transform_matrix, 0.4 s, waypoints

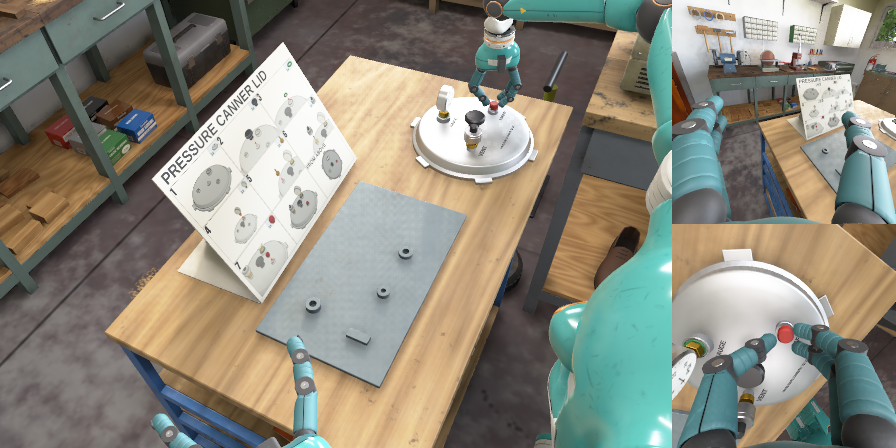R 436 -622 924, -5 -5 -100, -87 -49 7, 17, tips 0 -17 145, 12 18 146, -12 16 146. L 451 288 1182, 88 -47 -7, -47 -88 2, 126, tips 0 75 145, 12 -74 147, -12 -74 147. Base. Camera 211 446 1709, 35 -56 -75, -88 -47 -7
right matrix: 0.489 -0.871 -0.053 0.436 -0.872 -0.487 -0.055 -0.622 0.022 0.073 -0.997 0.924; gripper: 0.017; thumb: 0.000 -0.017 0.145; index: 0.012 0.018 0.146; middle: -0.012 0.016 0.146
left matrix: 0.077 -0.469 0.880 0.451 -0.013 -0.883 -0.470 0.288 0.997 0.025 -0.074 1.182; gripper: 0.126; thumb: 0.000 0.075 0.145; index: 0.012 -0.074 0.147; middle: -0.012 -0.074 0.147
base: 0.000 0.000 0.000

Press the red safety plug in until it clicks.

right matrix: 0.482 -0.876 -0.010 0.416 -0.876 -0.482 -0.009 -0.635 0.003 0.013 -1.000 0.928; gripper: 0.026; thumb: 0.000 -0.022 0.146; index: 0.012 0.021 0.146; middle: -0.012 0.020 0.147
left matrix: 0.076 -0.479 0.874 0.451 -0.013 -0.877 -0.480 0.288 0.997 0.025 -0.073 1.182
